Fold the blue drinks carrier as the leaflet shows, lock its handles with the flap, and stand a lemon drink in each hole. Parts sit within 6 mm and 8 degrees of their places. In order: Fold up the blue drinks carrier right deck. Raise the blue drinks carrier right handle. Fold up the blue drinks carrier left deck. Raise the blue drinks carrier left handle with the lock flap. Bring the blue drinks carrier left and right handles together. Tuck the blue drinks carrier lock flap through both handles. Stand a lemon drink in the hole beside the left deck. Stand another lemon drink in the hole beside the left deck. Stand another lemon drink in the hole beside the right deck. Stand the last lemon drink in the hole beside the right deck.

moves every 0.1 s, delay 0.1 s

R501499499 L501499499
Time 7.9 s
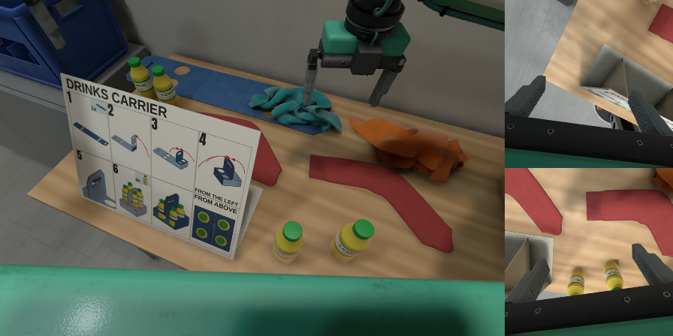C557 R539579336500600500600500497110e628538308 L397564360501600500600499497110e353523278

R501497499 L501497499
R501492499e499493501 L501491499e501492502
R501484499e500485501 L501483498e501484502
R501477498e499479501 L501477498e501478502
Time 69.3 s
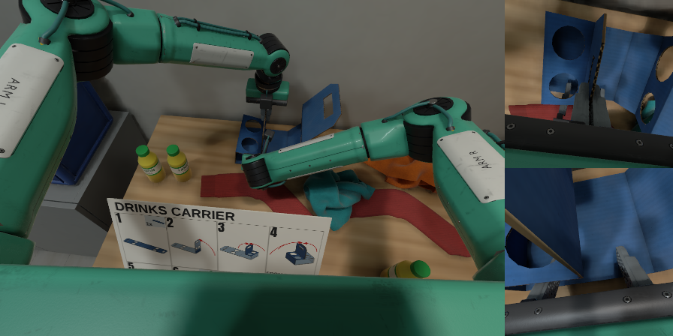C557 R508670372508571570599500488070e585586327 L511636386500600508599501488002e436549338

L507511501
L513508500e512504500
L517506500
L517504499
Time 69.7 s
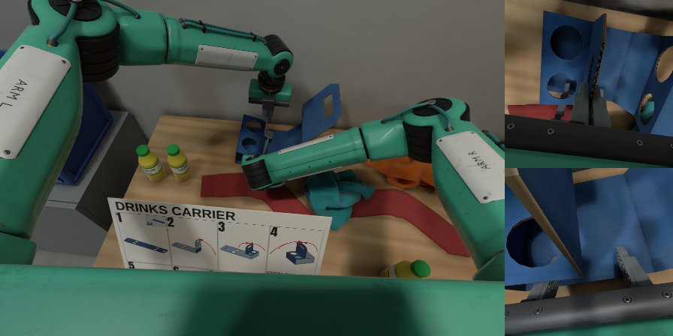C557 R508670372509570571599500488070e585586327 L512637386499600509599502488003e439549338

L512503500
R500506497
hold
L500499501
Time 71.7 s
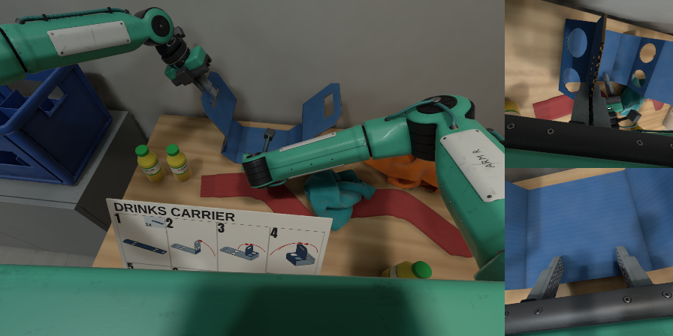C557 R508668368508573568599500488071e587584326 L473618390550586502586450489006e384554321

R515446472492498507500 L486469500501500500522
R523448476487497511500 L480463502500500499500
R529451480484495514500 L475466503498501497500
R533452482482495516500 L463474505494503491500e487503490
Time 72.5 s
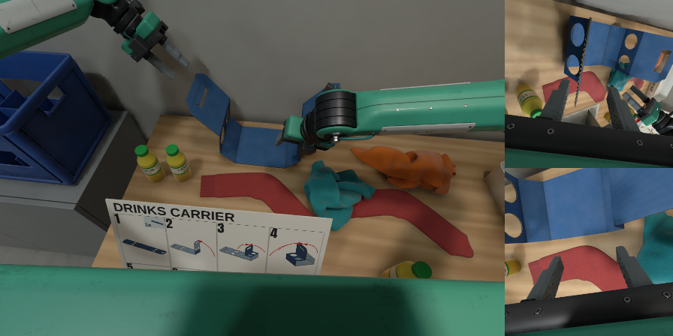C557 R528627351476590537596528493071e630557308 L452600393563577493577437491050e375553314

R548461499484495514500
R549462501485495514500
R544464501486495513500e522496467 L499500499
R528476501491497508500
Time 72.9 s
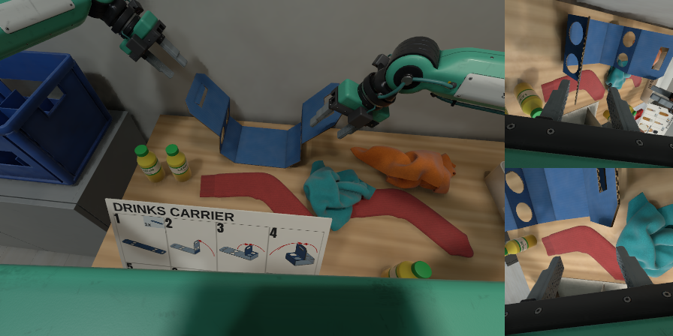C557 R546611350457589514589545491071e646553289 L452600393564577492576436490050e374553314

R510490500497499503500
R500498499
hold
hold
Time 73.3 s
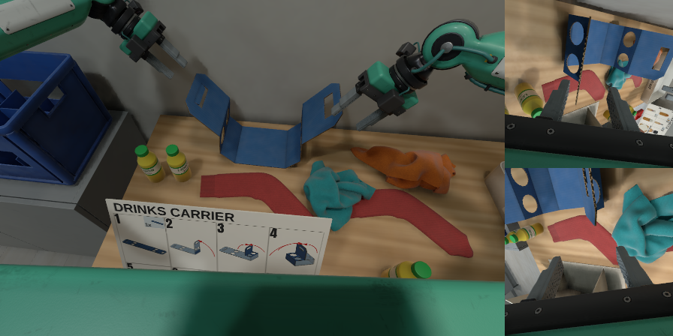C557 R554605351450586506586550489071e650552283 L452600393564577492576436490050e374553314

hold
L500499498
R500500498 L499499498
hold
hold
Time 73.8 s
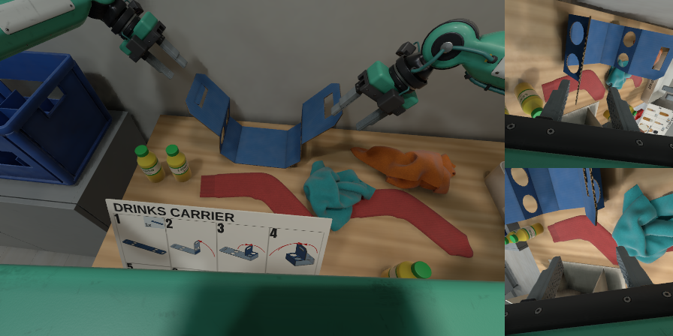C557 R553605351450586506586550489071e650552283 L452600393564577492576436490050e374553314

hold
R500499499500500500540 L491522495499500495460
R501501503 L486545491498500489460
R503509523 L496555488498500487460e495538494
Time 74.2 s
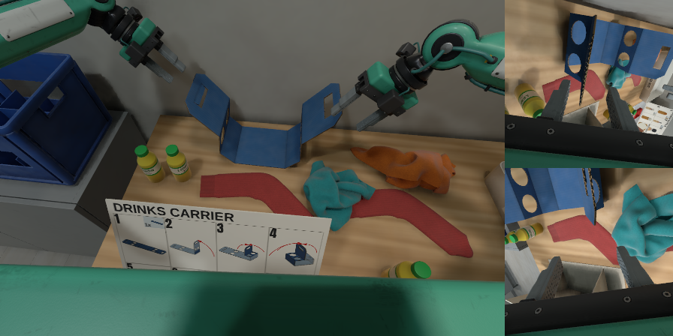C557 R553605351450586506586550489083e649552283 L449606392567574491573433491037e373556313

R502517542 L515549488499500487474
R488516536 L537543489499500488500
R471508518 L548535489499500490500
R461499506 L546518490e517518510
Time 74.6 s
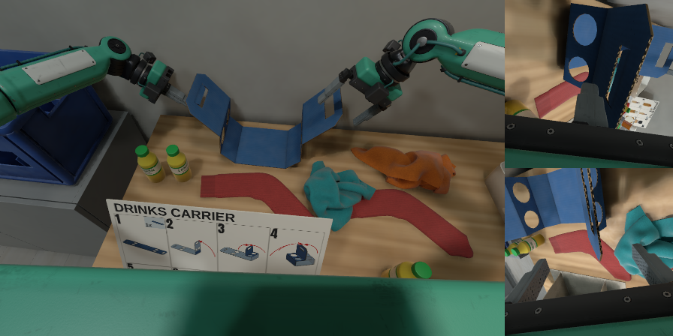C557 R553611363450586506586550489110e645555292 L456625388578562490561421492000e373571311

R460495503 L537504491500500498500e515505511
R460494503 L532498494e514501510
R461495504 L531499495e515501511
R461495504 L533499495
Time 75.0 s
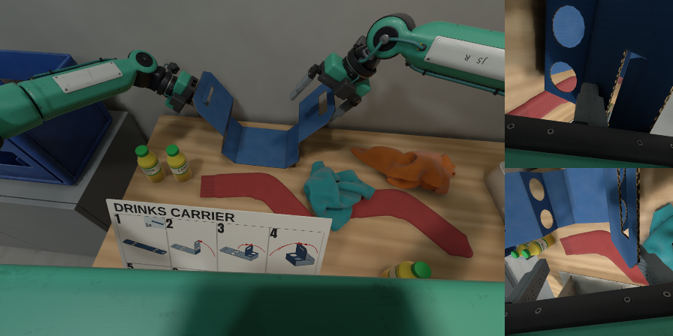C557 R534610366450587506586550489110e635554302 L474630385581558490557418493000e379576315

R461495504e474495523 L533499495
R461495504 L533498494
R461495504 L532499494
R461495504 L532499495
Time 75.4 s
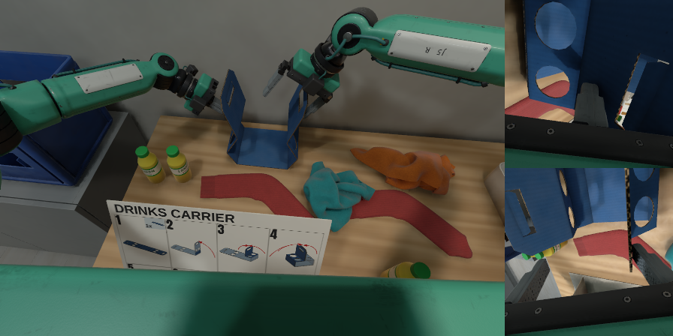C557 R518609368450587506586550489110e624552312 L488630383581558489557418493000e385576319

R464496503500501499500 L530498495
R477505502499501490500 L519498497
R492514500498500480500e459480520
R499518498497500475500 L500499499e502498502
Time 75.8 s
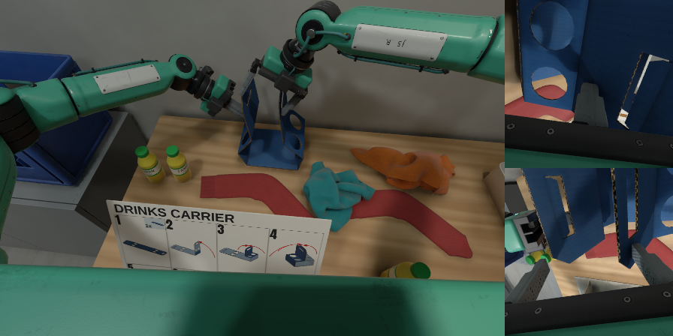C557 R506609370455589506589545488110e611550320 L498630382581558489557418493000e390577322

R500519498497500475500 L497498499
R502521499498500480500 L486496500
R503523499499500487500 L473495502
R504525498499500490500 L467494503
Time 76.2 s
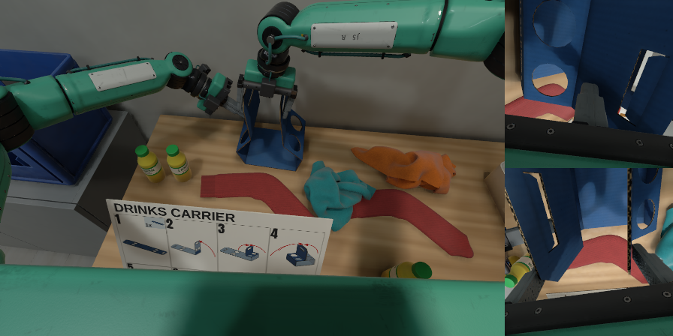C557 R506618370490599502599510487110e595542327 L494629383581558490557418493000e389575322

R503523498499500491500 L469493503
R502513499 L481495502
R501505499500500498500 L493498500
R502500499
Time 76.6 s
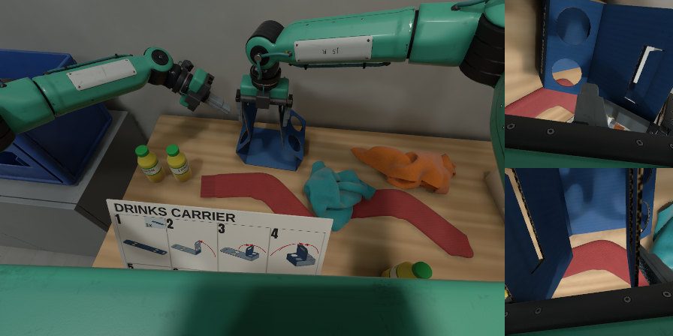C557 R507626369500600500599501487110e589545329 L484627384581557490557418493000e383575318

hold
hold
hold
R509510497500502500490 L515496502500501497540e513502508
R518520496500503500490 L529493506499502493540
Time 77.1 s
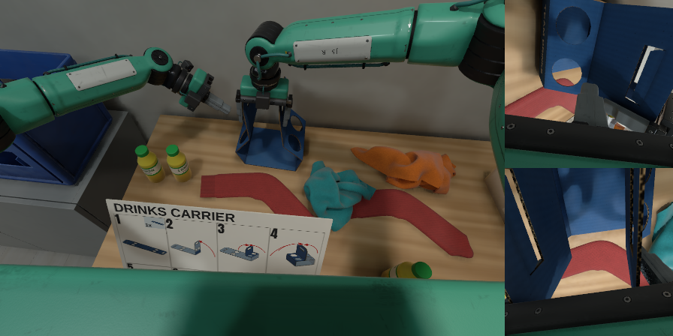C557 R507626369500600500599500487110e588545329 L484627384581558489557418493000e383575318

R520524496500503500460 L537492508499502492540
R516522497500502500460 L537493507499502492522
R510521497500502500460 L535494506499502492500e530522509
R505519498500501500460 L534497504499501494500
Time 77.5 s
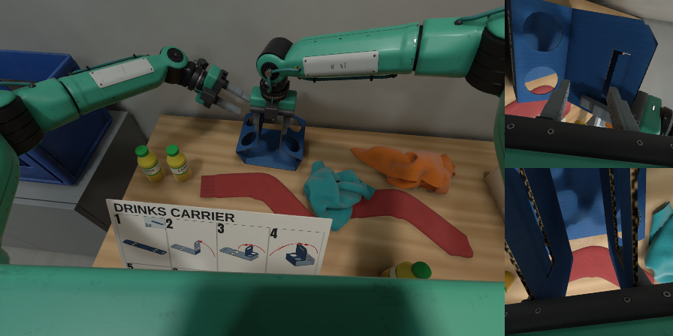C557 R513634369500600501599500484069e593549328 L495625387586550487549413492050e392580323

R502518498500500500460 L534502499499501496500
R501516498 L532504496
R501511498 L520503496
L508501498
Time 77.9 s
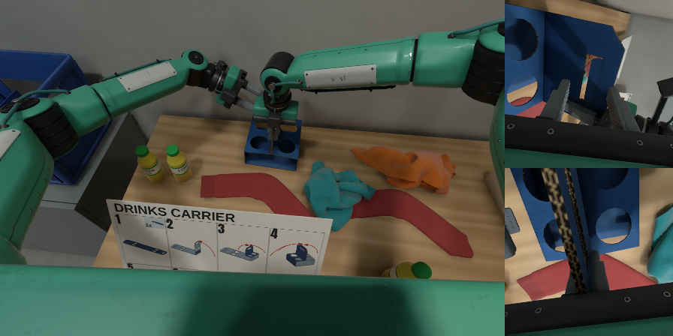C557 R515642368500600501598500483006e593553328 L511625388589543484542410493050e403586325

hold
L499499499
hold
hold
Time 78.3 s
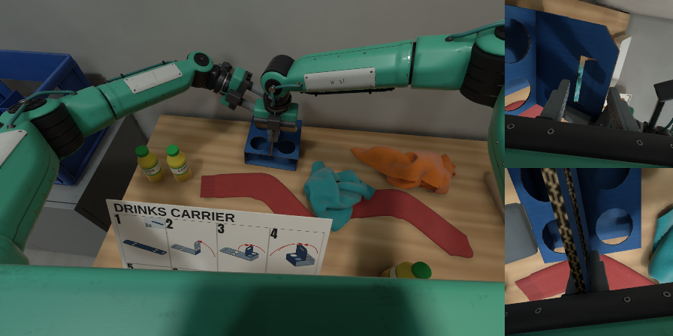C557 R515643368500600501598500483006e593553328 L513626388589543484542410493050e404586326

R487500501 L487499501
R474500503e472504508 L474499504
R465500505e467503508 L467499505
R467501504 L469500504
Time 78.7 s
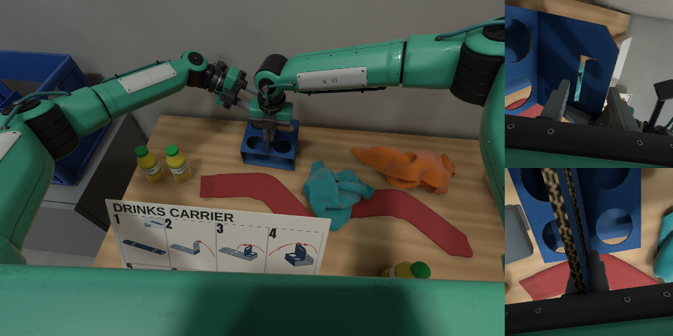C557 R510643369500600501598500482006e587554330 L507626389589543484542410493050e401587325

R479501502 L481500502
hold
hold
hold
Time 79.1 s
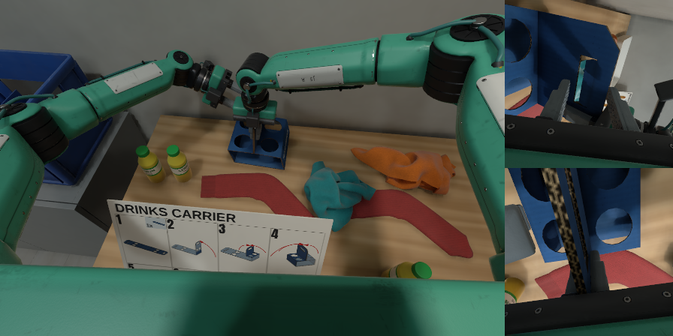C557 R502643370501600501598500482006e581555331 L499626390589542484542409493050e398587323

hold
hold
R504501498 L504498498
R508500497 L509498497
